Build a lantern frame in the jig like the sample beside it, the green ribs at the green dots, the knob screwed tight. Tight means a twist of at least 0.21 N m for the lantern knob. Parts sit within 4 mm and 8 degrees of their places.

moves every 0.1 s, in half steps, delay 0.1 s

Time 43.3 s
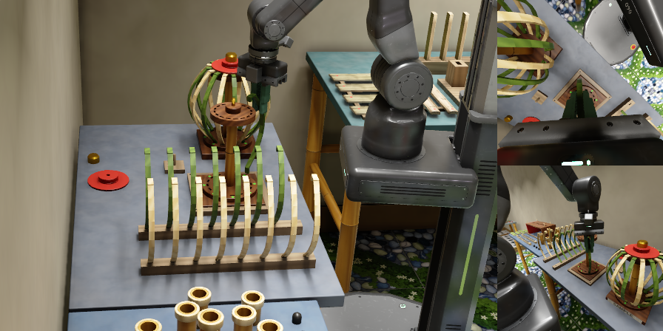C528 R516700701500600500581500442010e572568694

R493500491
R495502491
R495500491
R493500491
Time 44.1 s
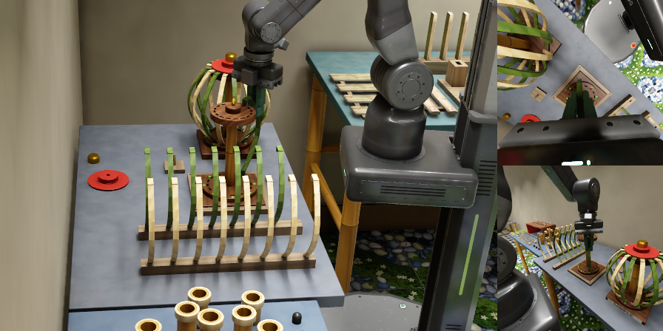C528 R513701698500600500581500442010e570569692

R499508498
R500500500
hold
hold
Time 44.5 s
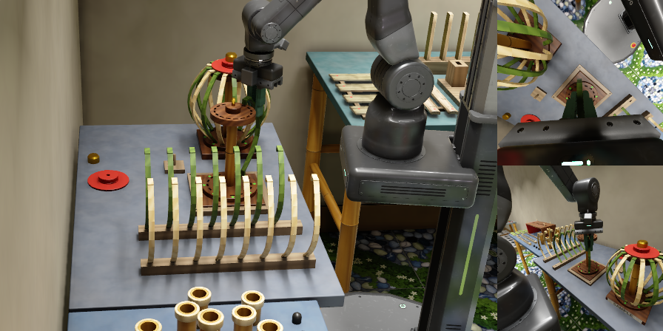C528 R513700698500600500581500442010e570569692

hold
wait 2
R505494505
R509492510
R516494520
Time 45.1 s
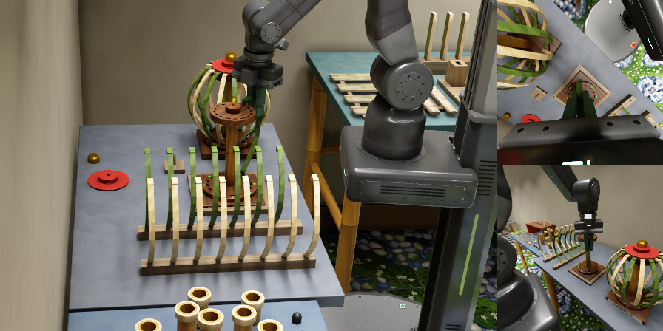C528 R514700698500600500581500442010e570569693

R523500529
R520500528498502501500
R515500519
R508500508
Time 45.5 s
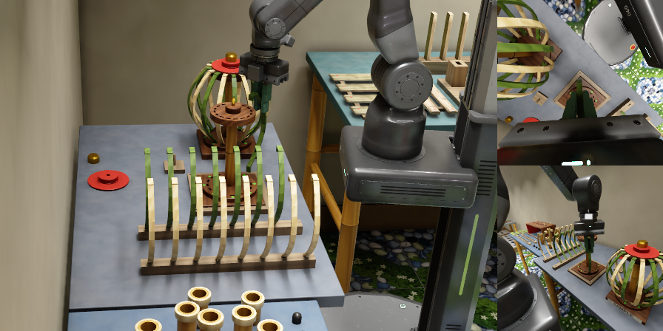C528 R517700703500600499581500441010e573568695

R503500503
hold
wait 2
R499500498
R496500493
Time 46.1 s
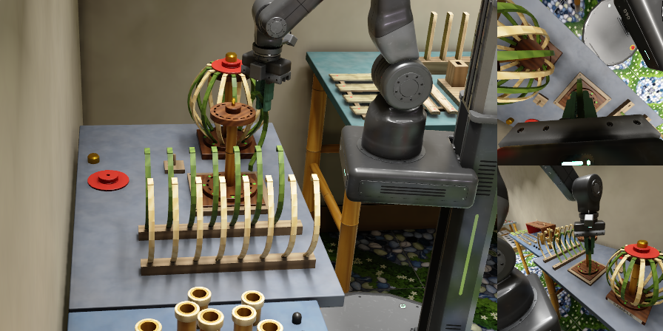C528 R518700704500600499581500441010e574568695

R493500491
R493500491
R493500491
R493500491
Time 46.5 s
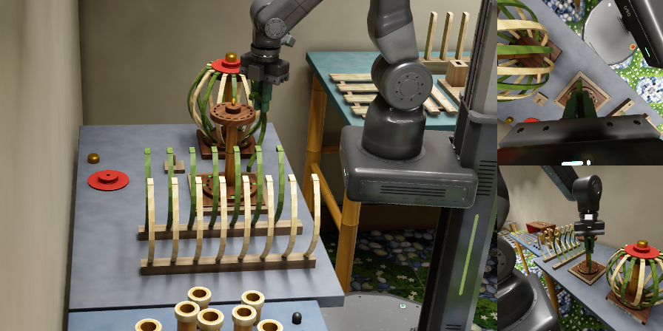C528 R517700703500600499581500441010e573568695

R493500491
R495500491
R495500491
R493502491
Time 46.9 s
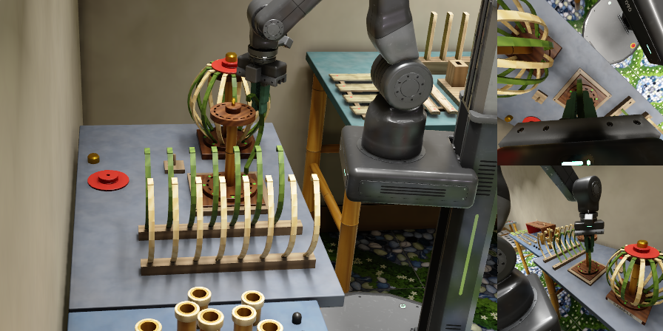C528 R516700701500600499581500441010e572568694

R493502491
R493500489
R495500491
R496502495
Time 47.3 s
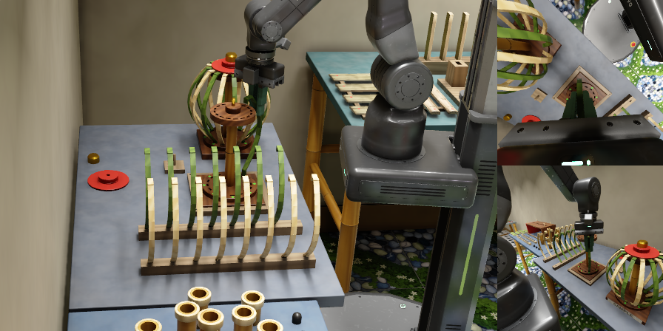C528 R514700699500600499581500441010e570569693

R499504498
R500504500
R500506500
R500508500500500500500
R500500500
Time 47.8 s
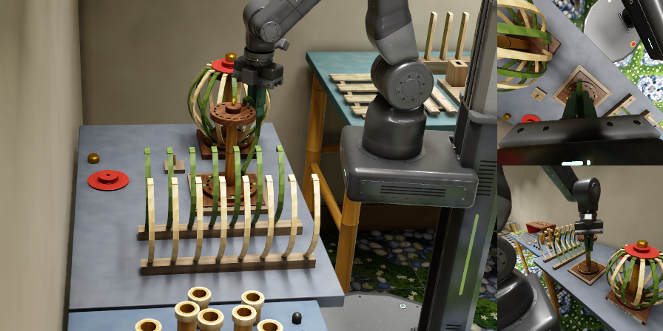C528 R514701698500600499581499441010e570569693

hold
hold
hold
hold
hold
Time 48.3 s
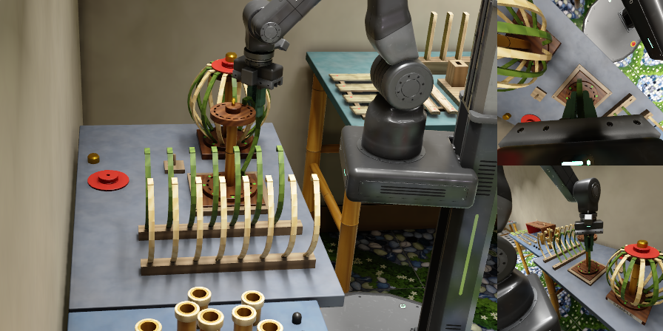C528 R513701698500600499581499441010e570569693

R509494510
R518490520
R524492527
R522496527
R515498517
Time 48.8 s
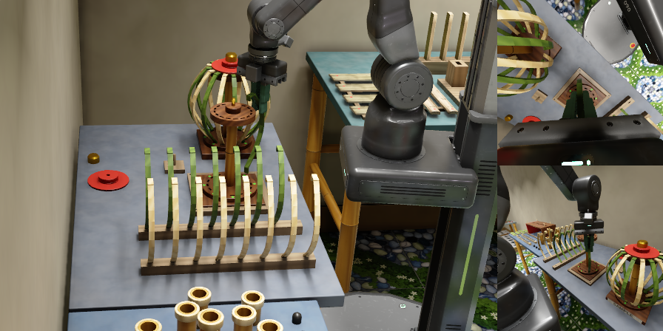C528 R516699701500600499581499441010e573568694

hold
hold
R500500500
hold
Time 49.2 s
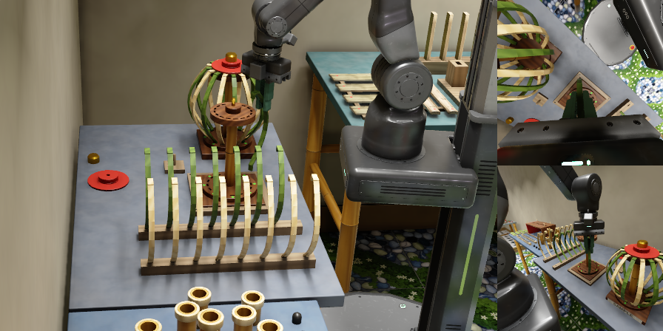C528 R518699704500600499581499441010e574568695

hold
R499500498
R496500495
R493500491
R493502491
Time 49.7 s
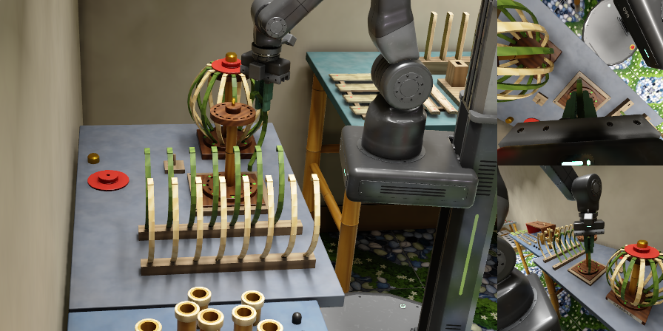C528 R518699703500600499581499441010e574568695

R493502491
R493502491
R493500491
R493500491
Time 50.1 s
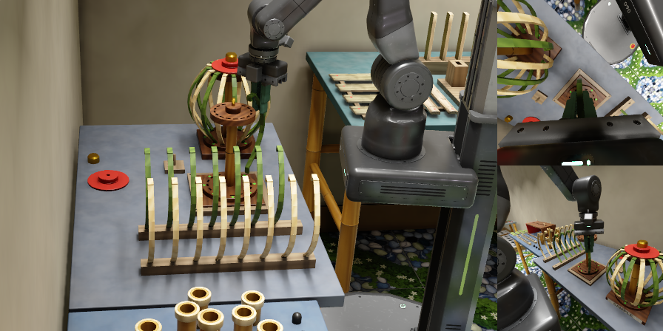C528 R516700701500600499581499441010e572568694

R493502491
R493502491
R493502491
R494502493
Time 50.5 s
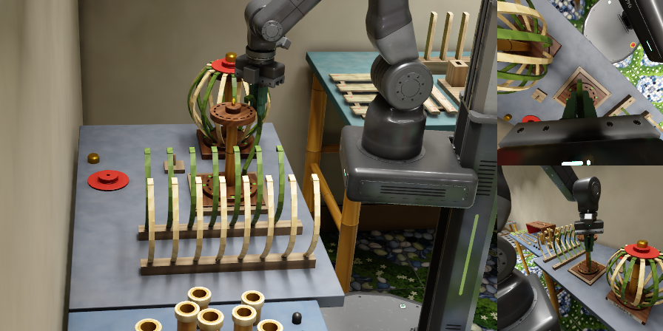C528 R514700699500600499581499441010e571569693

R496502495
R499502496
R499504498
R500506500
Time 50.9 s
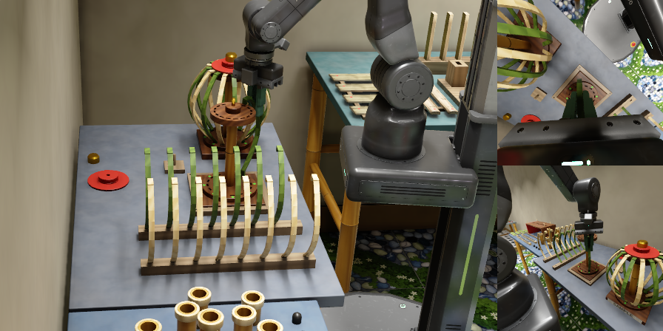C528 R514701698500600500581500441010e570569693

R500508500
R500510500
R498500501
hold
hold
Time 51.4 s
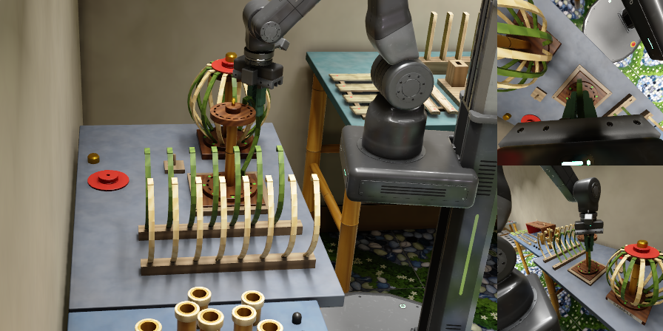C528 R513701698500600499581499441010e570569693

R502500501
hold
hold
R509498512
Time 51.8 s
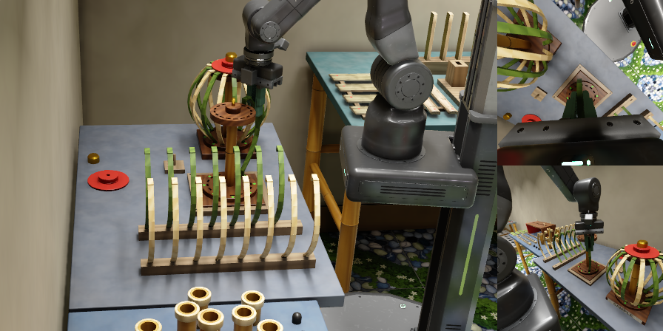C528 R513701698500600499581500441010e570569693

R518494522
R524494527
R524498527
R517500516
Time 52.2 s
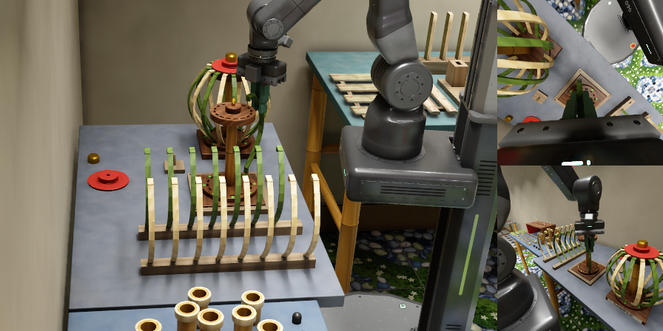C528 R516700702500600499581499441010e572568694

hold
hold
hold
hold
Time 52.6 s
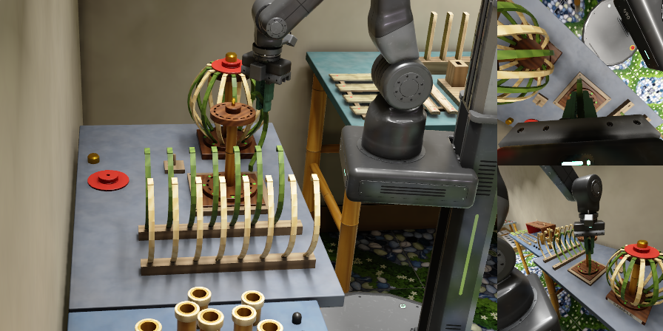C528 R518700704500600499581499441010e574568695

R499500498
R496500495
R493500491
R493500491
R493500491
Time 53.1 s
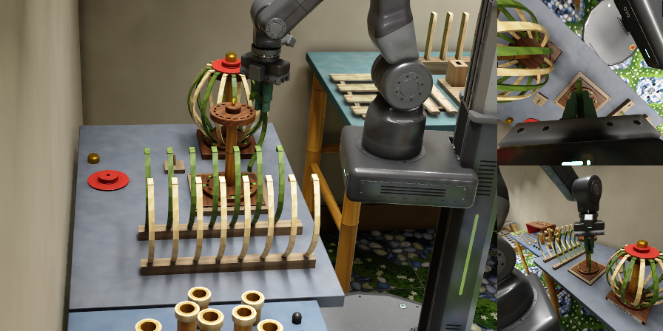C528 R517700703500600499581499441010e573568695

R493500491
R493500491
R493502491
R495502491
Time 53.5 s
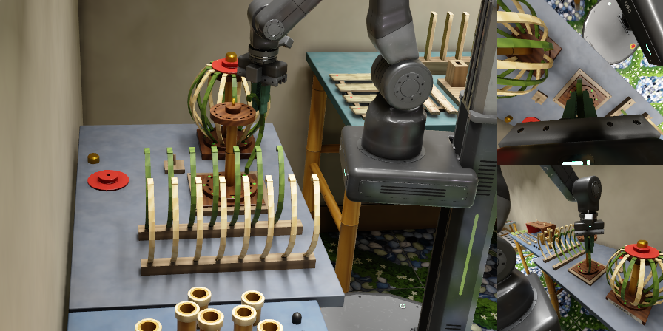C528 R516700701500600499581499441010e572568694

R495500491
R493500491
R493500491
R494502493
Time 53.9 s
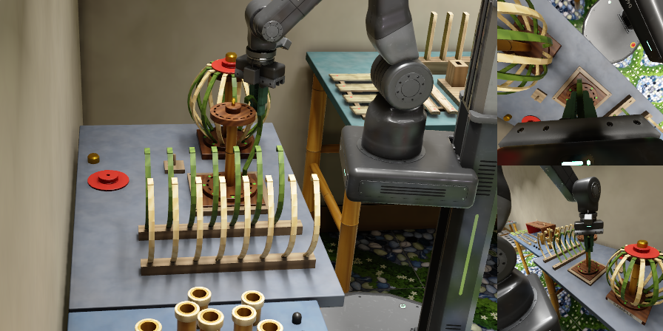C528 R514701699500600499581499441010e570569693

R496502495
R499504496
R499506498
R500508500
